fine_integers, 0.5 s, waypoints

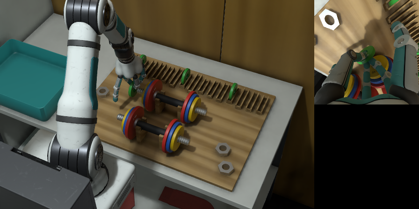R 606 156 113, 18 -1 -98, -1 -100 1, 7, tips 0 -11 145, 89 -29 145, 6 10 146, -6 9 146, -89 -29 145. Base. Camera -482 -537 1354, 60 33 -73, 45 -89 -3
60631,15582,11263,31233,-99,2786,662,0,-1132,14540,8909,-2894,14473,591,957,14598,-628,947,14610,-8931,-2887,14529,0,0,0

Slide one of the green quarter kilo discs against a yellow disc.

60807,14778,11329,31237,-95,2797,1231,0,1444,12530,8919,-2887,14466,-609,-1243,12898,476,-1354,12909,-8919,-2892,14536,1,9,2
